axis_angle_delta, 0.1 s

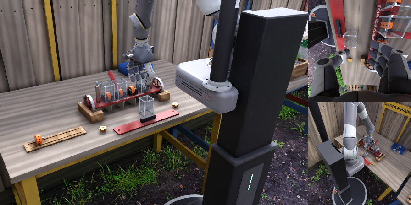R 446 136 177, 1 -7 -100, 100 9 1, 58, tips 0 -41 176, 30 40 178, 0 40 178, -30 40 178. Base. Camera -634 756 719, 74 -48 -47, -52 -85 4

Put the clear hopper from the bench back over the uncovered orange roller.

position: -3.0 -0.3 -1.6; rotation: 0.86 0.51 0.03 1.0; thumb: 0.0 0.0 0.0; index: 0.0 0.0 0.0; middle: 0.0 0.0 0.0; ring: 0.0 0.0 0.0
base: 0.0 0.0 0.0
